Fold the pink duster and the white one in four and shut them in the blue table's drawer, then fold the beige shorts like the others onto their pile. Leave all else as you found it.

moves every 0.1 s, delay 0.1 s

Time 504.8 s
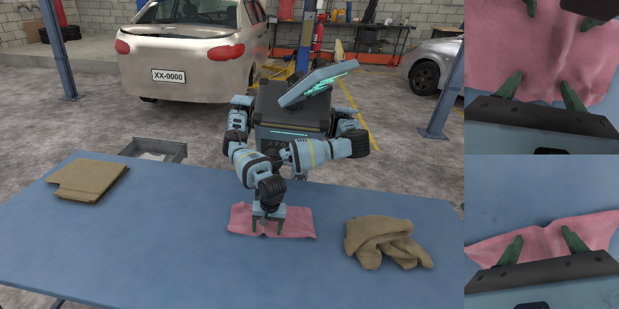C531 R537692437501600509401500511077e506638504 L540691464497598479401499511077e616622480

hold
R500503500500500500495 L500504499500500500495
hold
hold
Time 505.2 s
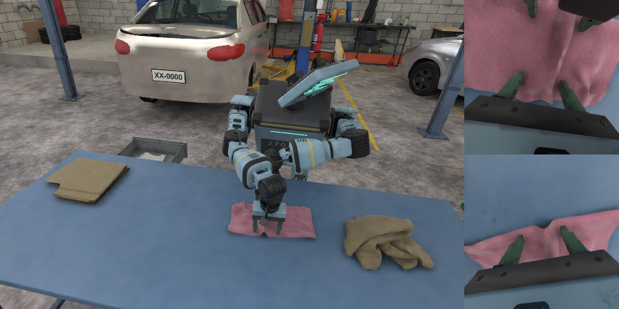C531 R537692437501600508401500511073e506638504 L540691464497598479401499511073e616622480

hold
R500503500501500500496 L500504499500500499497
L500504499500500499497
hold
hold
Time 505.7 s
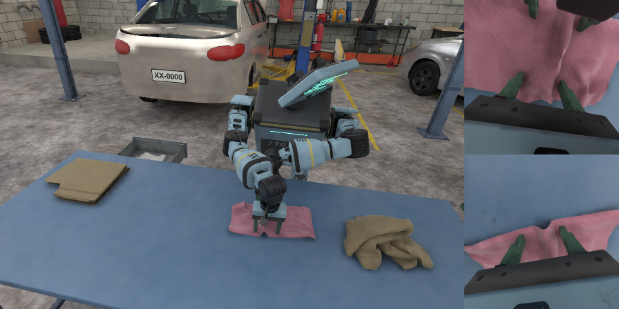C531 R537692437501600509401500511069e507638504 L539691464498598479401500511070e616622480

R499503500500500500496 L501504500500500500495
hold
hold
hold
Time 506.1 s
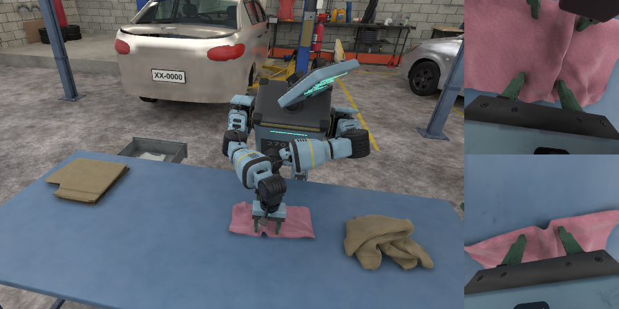C531 R537692437501600508401500511065e506638504 L540691464497598479401499511065e616622480

R500503500500501500496 L500504499501500499496
hold
R500503500501500500500
hold
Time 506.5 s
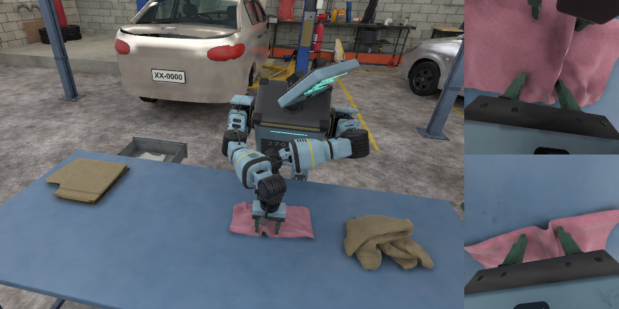C531 R537692437501600508401500511061e506638504 L539691464497598479401500511061e616622480

R500503500501500500496 L501504499500500500496
hold
hold
hold
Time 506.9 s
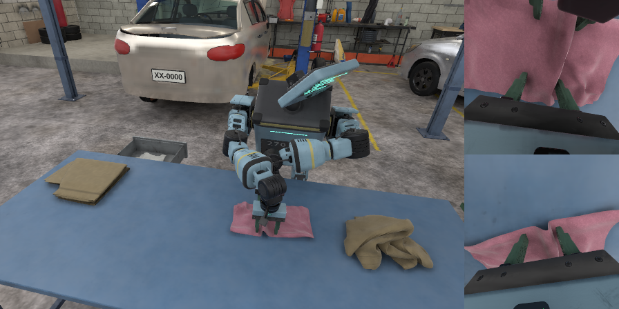C531 R537692437501600509401500511057e506638504 L540691464497598479401499511057e616622480

R499503500500500500496 L500504500500500499496
hold
hold
hold
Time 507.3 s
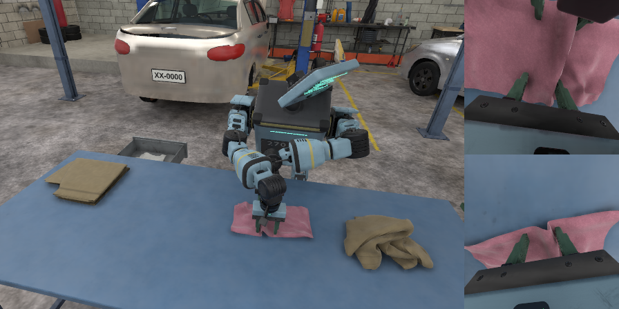C531 R537692437501600508401500511053e506638504 L539691464497598479401500511053e616622480

R500503499501500500495 L501504499500500500496
hold
R500503500
R500503500500500500500
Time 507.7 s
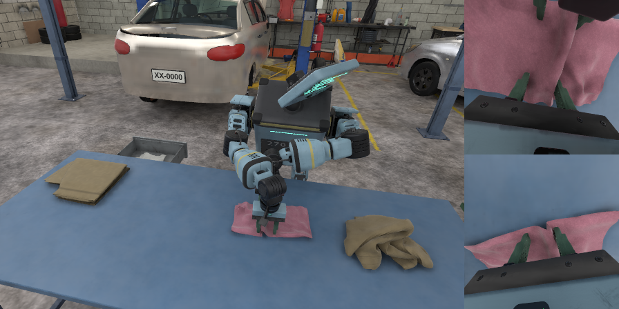C531 R537692437501600509401500511048e507638504 L540691464497598479401499511049e616622480

R500503500500500500497 L500504500500500499496
hold
hold
hold
R500503500500500500495 L501504499501500500496
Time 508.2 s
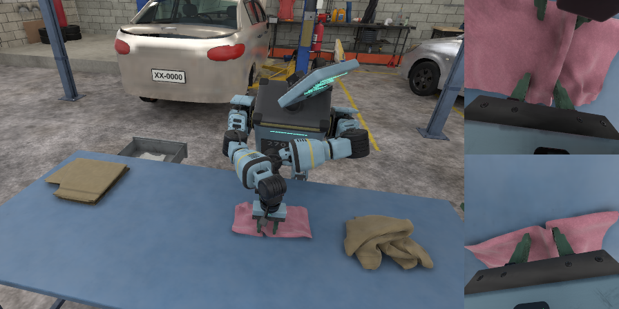C531 R537692437501600508401500511045e506638504 L539691464497598479401500511045e616622480

hold
hold
hold
R499503500501500500496 L500504500500500499495
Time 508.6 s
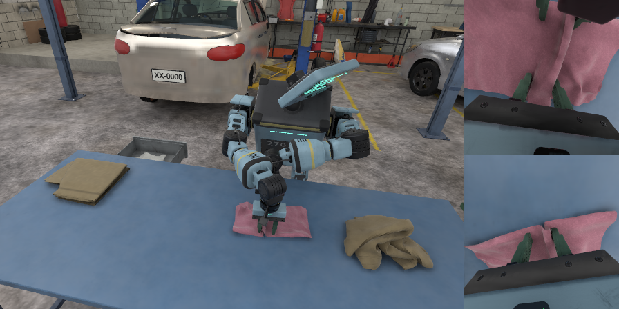C531 R537692437501600508401500511040e506638504 L540691464497598480401499511041e617623480

hold
hold
L501504499500500500500
R500503500500500500496 L501504499500500500497
hold
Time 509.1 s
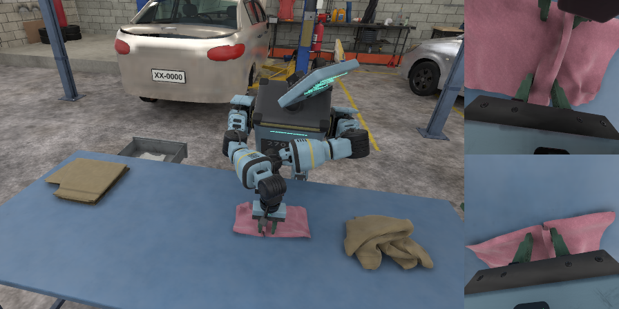C531 R537692437501600508401500511036e506638504 L540691464497598479401500511036e616622480

hold
hold
R500503500501500500496 L500504500500500499495
hold
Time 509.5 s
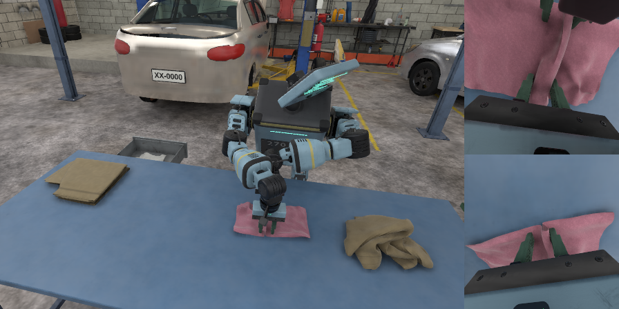C531 R537692437501600508401500511029e506638504 L540691464497598479401500511029e616622480

hold
hold
R500503500500500500495 L500504500500500500496
hold
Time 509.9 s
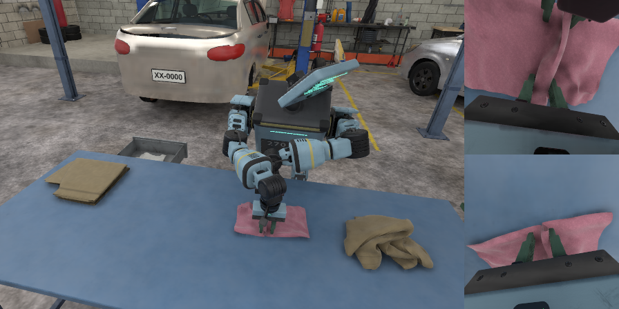C531 R537692437501600508401500511024e506638504 L539691464498598479401500511025e616622480

hold
hold
R499503500501500500496 L501504499501500500496
hold
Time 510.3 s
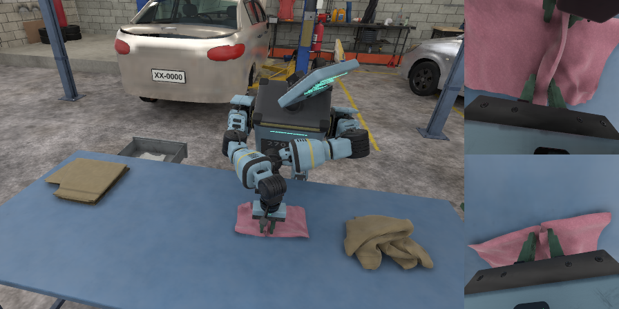C531 R537692437501600508401500511020e506638504 L539691464497598479401499511021e616622480

hold
L500504500500500499500
R500503499500500500496 L500504500500500499495
hold
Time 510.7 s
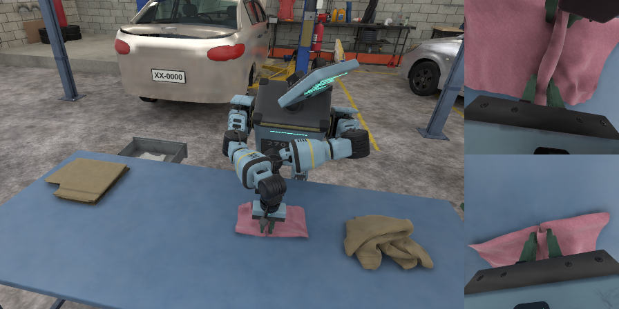C531 R537692437501600508401500511017e506638504 L539691464497598479401500511017e616623480

R500503500
hold
R500503500501500500495 L501504499500500500496
hold
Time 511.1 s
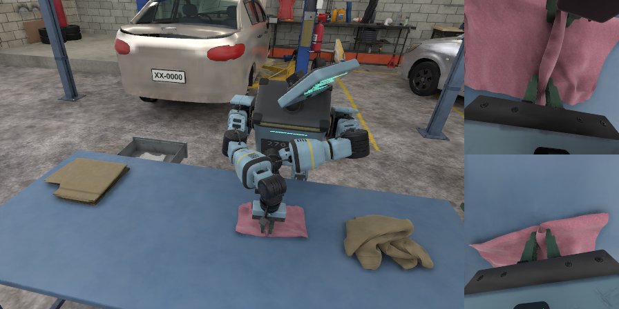C531 R537692437501600508401500511013e506638504 L539691464497598479401500511014e616623480

R500503500500500500493
R499503500500500500493
R499503499500500500495 L500504500500500499493
R499503499500500500495 L500504500500500499493
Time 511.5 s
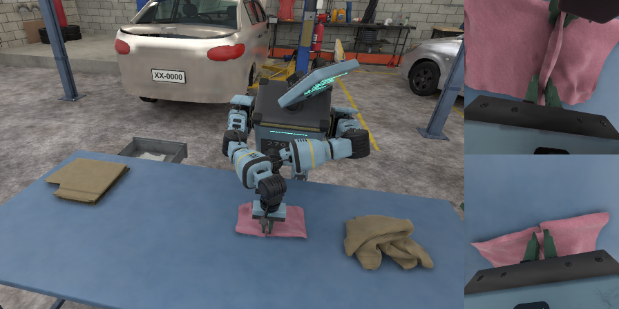C531 R537692437501600508401500511009e506638504 L540691464497598479401500511011e616622480

L500504500501500500495
L500504500501500500495
hold
hold
hold
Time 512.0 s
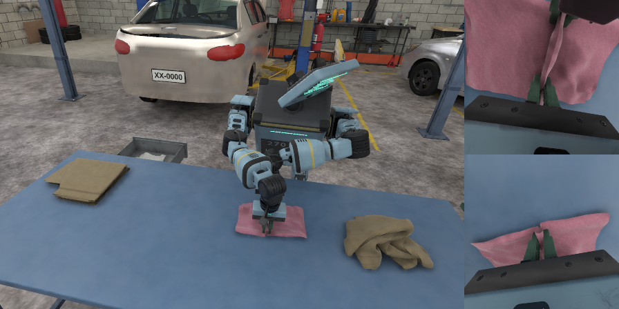C531 R537692437501600508401500511009e506638504 L540691463497598479401500511009e616623480

hold
R500502500 L500502500
R500499500 L500500501
R500496501 L500496502
R501492502 L500492504
R501487504 L501487505
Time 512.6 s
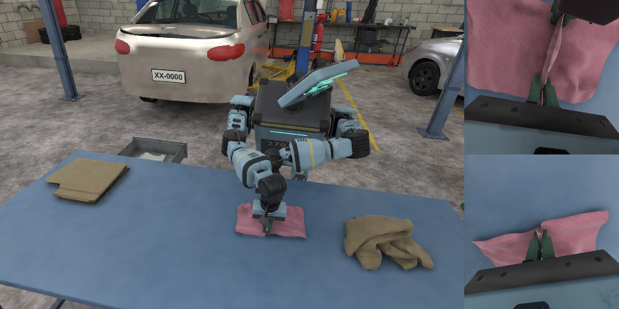C531 R537690438501600508401500511004e505637504 L540690464498598479401500511007e617622480

R501485504 L501485506e503487503
R501484505500500500490 L501485506e501488503
R501485505 L501486506
R501485505 L502486506
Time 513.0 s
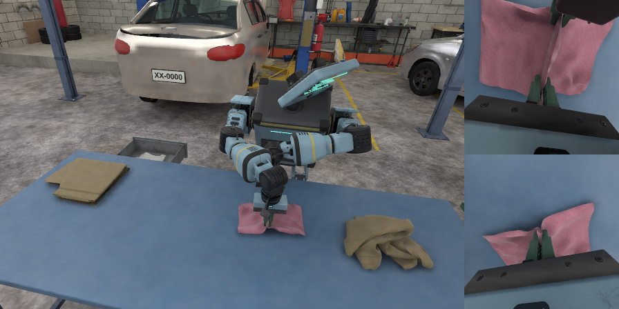C531 R537684440501600508401500511004e503634505 L540684466497598479401500511007e617618481

R502485505 L502486507
R501486506 L501487507
R501489505 L501489506
R501492503 L501493504
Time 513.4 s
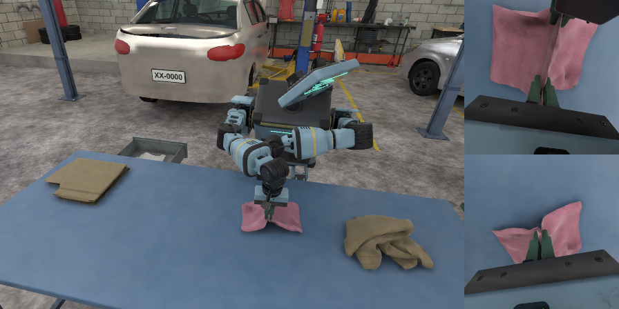C531 R538679443501600508401500511004e500631505 L541678469497598479401500511007e618615482

R501495501 L501496502
hold
R499499500 L500499501
hold
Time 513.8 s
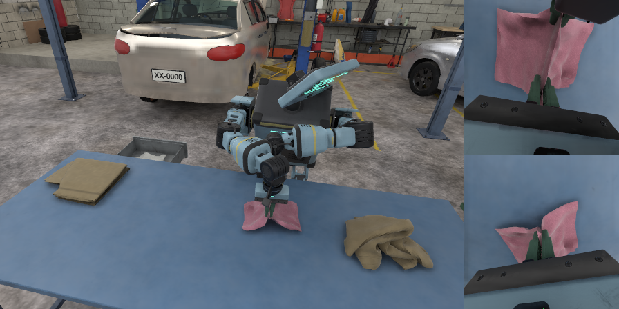C531 R538677443501600509401500511004e500629506 L541677469498598479401500511007e619614482

hold
hold
R500498499 L500498501
R500495500 L500496501
R500490502 L500492503
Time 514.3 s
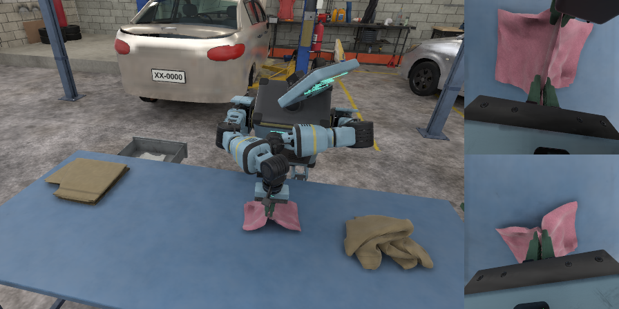C531 R538676444501600509401500511004e499629506 L541676470498598479401500511007e619613482

R500487503 L501487504501500500500
R500483505 L501483505
R500479506500501500500 L502480507501501500500e501489504
R501477507 L502479509502501500500e502487505
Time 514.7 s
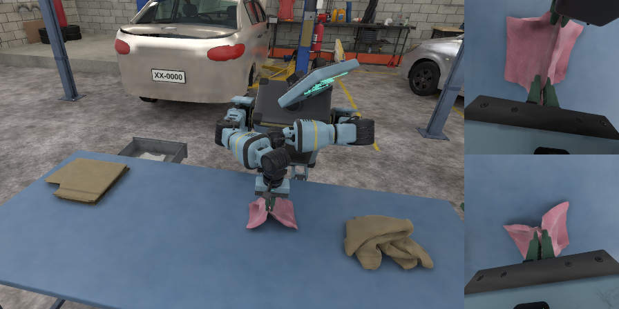C531 R538670445501600508401500511004e498627506 L541670471497598480401500511007e619611483

R502478509 L502479509
R501478509500501500500 L502479509502500499500
R501478510 L502479510502501499500
R501478511 L502480512502501499500
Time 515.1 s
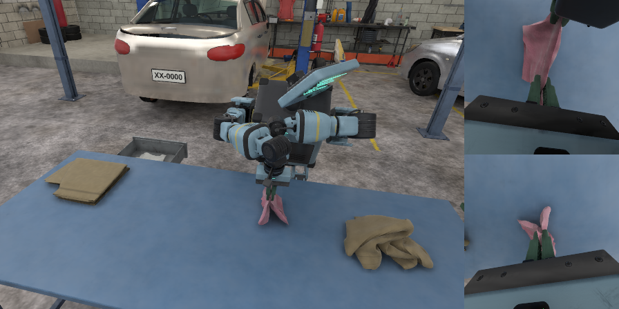C531 R538661449501600509401500513004e496622508 L542661475498599483401500512007e620607485

R502480512500501500500 L503480513502501500500
R502481513 L503481513502501500500
R502482513500501500500 L503483513502501499500
R501484512500501499500e494488505 L502486512502501499500
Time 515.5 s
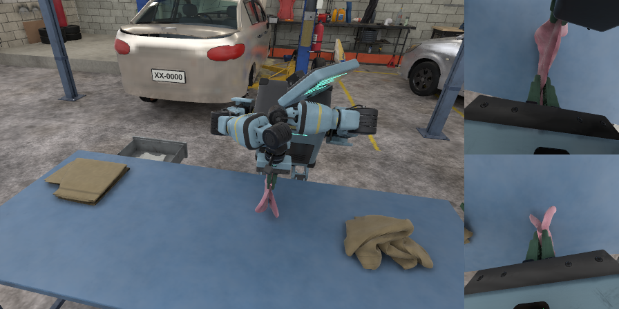C531 R539652456501600508401500514004e493616510 L543652482498599486401500514007e621602487

R501487510e495485507 L502488510
R501492507500501500500e498489504 L502492507501500500500
R501496504e499493503 L501495504501500500500
R500498501e500495502
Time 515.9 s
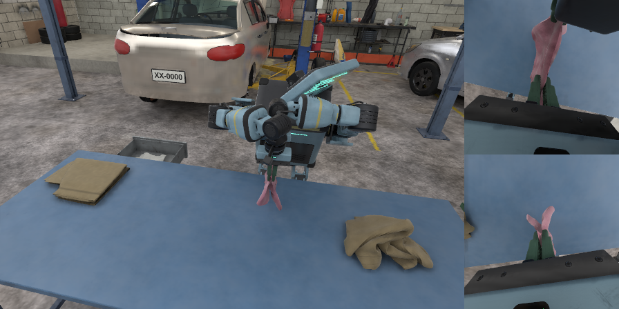C531 R539648459501600508401500515004e491612513 L543648485498599488401500515007e621600488

hold
hold
hold
hold
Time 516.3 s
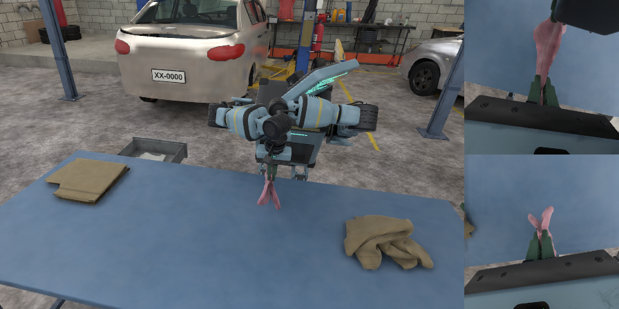C531 R539648459501600508401500515004e491611513 L543648485498599488401500515007e621600488

hold
L500500501
hold
hold
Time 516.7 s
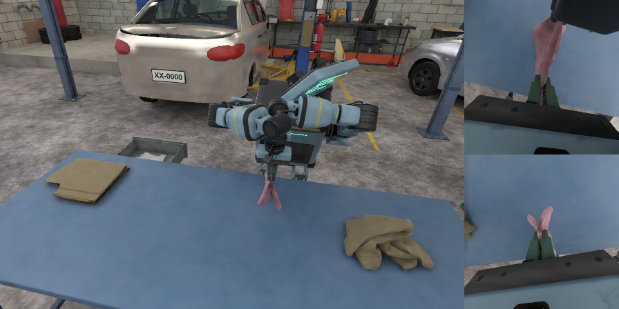C531 R539648459501600508401500515004e491611513 L543648485498599488401500515007e621600488

hold
hold
hold
hold
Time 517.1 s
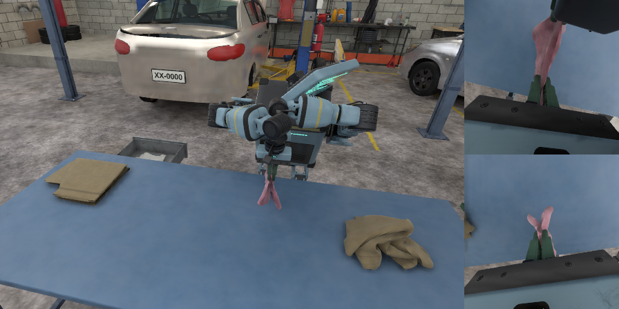C531 R539648459501600508401500515004e491611513 L543648485498599488401500515007e621600488

hold
hold
hold
hold
hold
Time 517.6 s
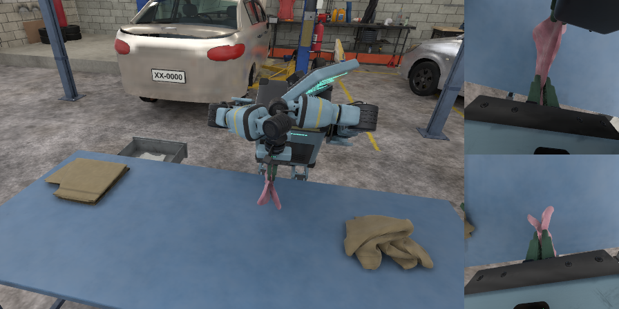C531 R539648459501600508401500515004e491611513 L543648485498599488401500515007e621600488

hold
hold
hold
B499499500
B498497500
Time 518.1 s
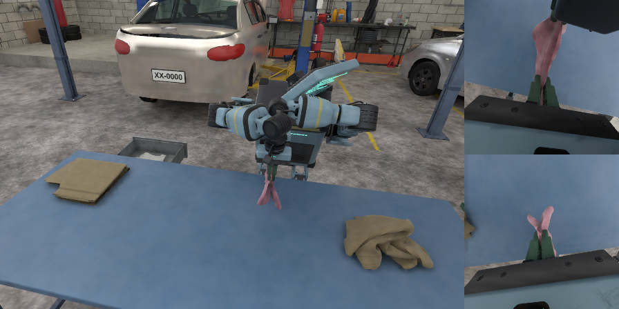C531 R539648459501600508401500515004e491611513 L543648485498599488401500515007e621600488

B495494500
B493490501
B490487501
B488484501
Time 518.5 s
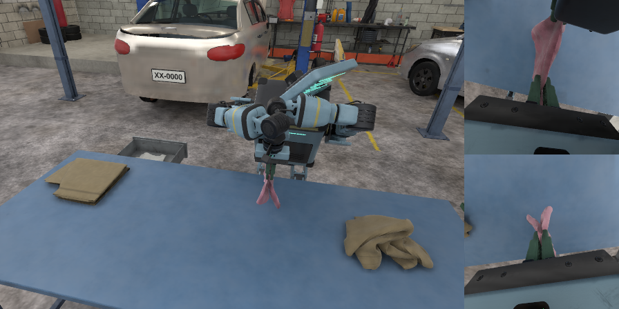C531 R537648462501600508401500515004e488611516 L541648488498599488401500514007e618600492

B486482501
B484479501
B482476501
B480473501
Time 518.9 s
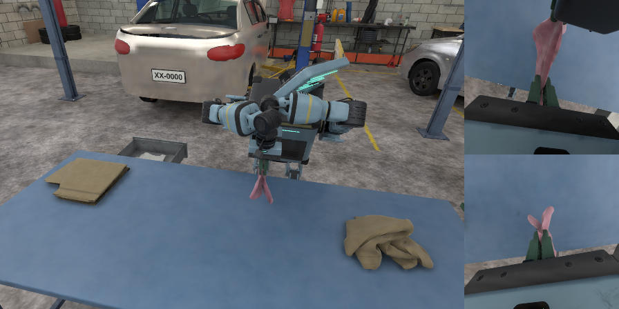C531 R532648468501600508401500515004e483611522 L536648495498599488401500514007e613600498

B478471501
B476468501
B475467502
B473465502
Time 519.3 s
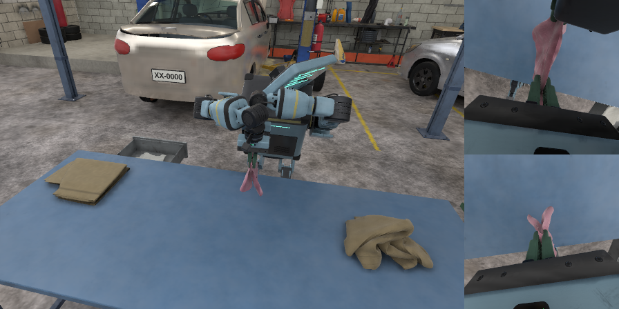C531 R522648480501600508401500514004e474611534 L526648507498599488401500514007e603600510

B473464502
B472463502
B471462502
B470461502
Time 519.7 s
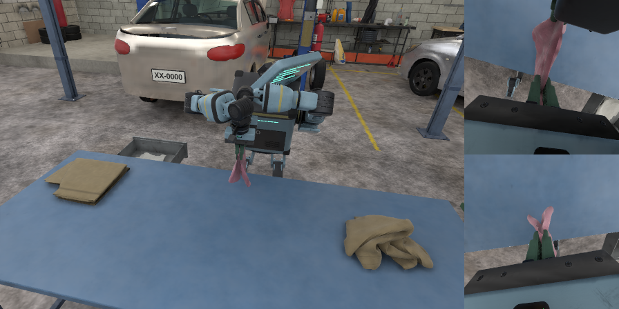C531 R509648497501600508401500514004e458611552 L512648523498599488401500513007e588600529

B470460502
B470460502
B471461502
B471461502
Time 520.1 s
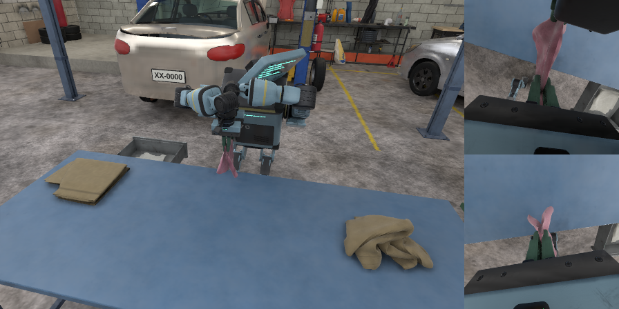C531 R497648511501600508401500513004e448611564 L500648538498599488401500513007e578600542

B471462501
B471463501
B472464502
B474466502
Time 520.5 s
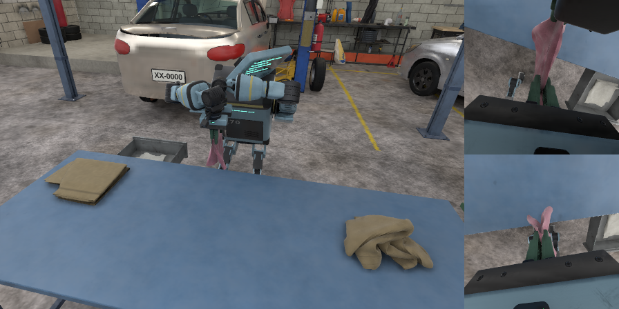C531 R482648529501600508401500513004e431611583 L485648555498599488401500512007e562600562

B475467502
B477469501
B479471501
B480473501
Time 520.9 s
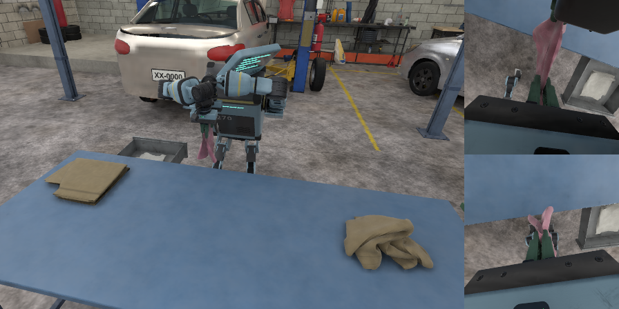C531 R471648542501600508401500512004e420611596 L474648568498599488401500512007e551600574

B482476502
B484479501
B486482501
B488484501
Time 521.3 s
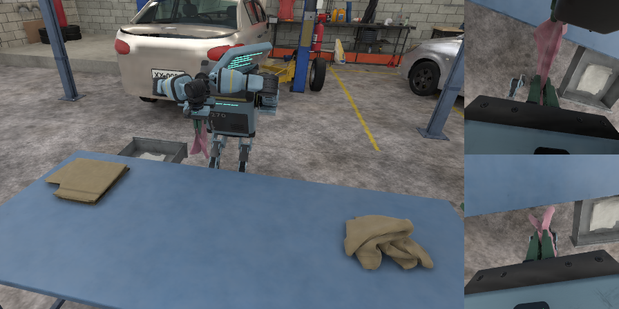C531 R464648550501600508401500512004e414611602 L467648576498599488401500511007e545600582

L500500500 B490487501
B493491500
B496495500
B498497500
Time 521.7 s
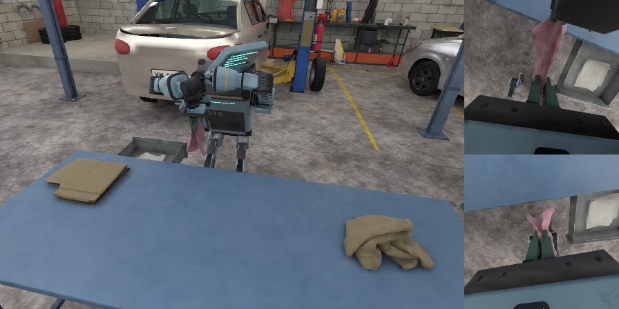C531 R459648556501600508401500512004e409611608 L462648582499599488401500511007e540600588

B499498500
B500495500
B500491500
R499500500 B499487500
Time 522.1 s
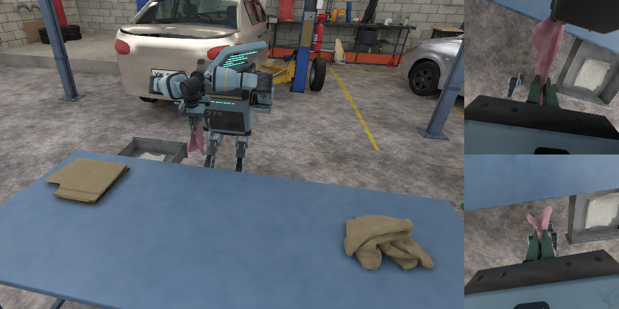C531 R458648556501600508401500512004e408611608 L461648582498599488401500511007e538600588

B498483500
B498479500
B499475500
B499472500
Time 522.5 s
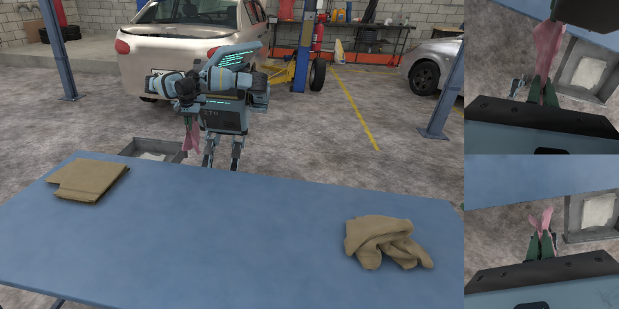C531 R451648558501600508401500512004e399611611 L454648585498599488401500511007e529600590

B498470500
B497468500
B497466500
B498464499
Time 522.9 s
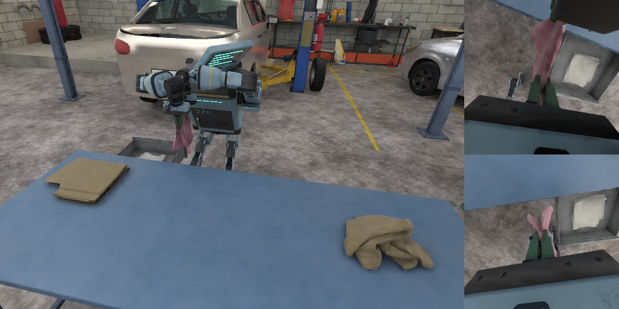C531 R439648561501600508401500512004e389611613 L442648587498599488401500511007e520600593

B498463499
B498462500
B498461500
B497461500
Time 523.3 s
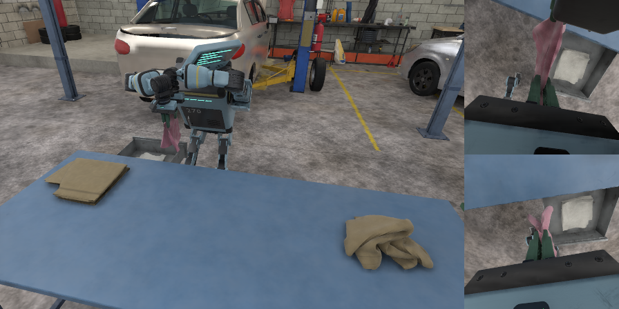C531 R421648566501600508401500512004e369611619 L424648592498599488401500511007e500600598

B497462500
B498464500
B498466500
B498467500
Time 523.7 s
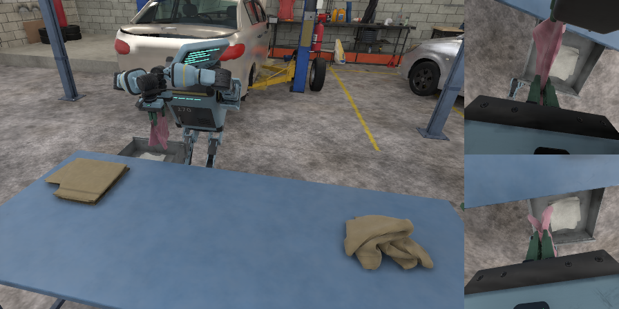C531 R406648570501600508401500512004e354611623 L408648596498599488401500511007e484600602

B498470499
B498472499
B498475500
B499479500
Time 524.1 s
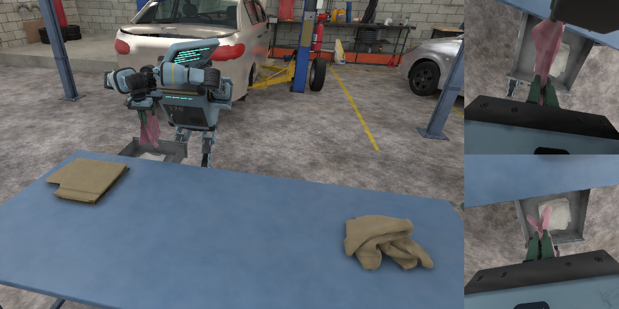C531 R393648574501600508401500512004e342611626 L396648600498599488401500511007e472600605

B499482500
B499486500
B499490500
B500494500
